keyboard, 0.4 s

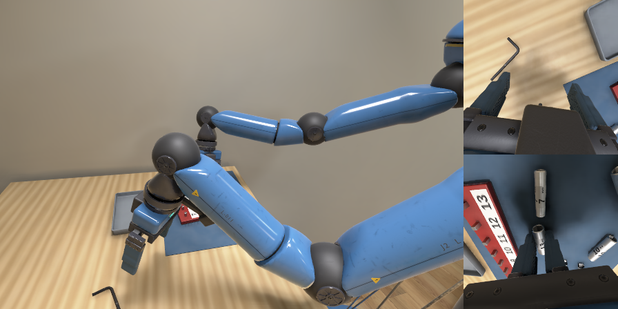R -60 450 702, -3 96 -28, 87 16 46, 17. L -138 392 377, -29 96 7, 30 3 95, 94. Camera 470, 3 42 91, 100 -8 0

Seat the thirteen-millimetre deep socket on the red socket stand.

R> d2 r3 i3 e1 j14 x17
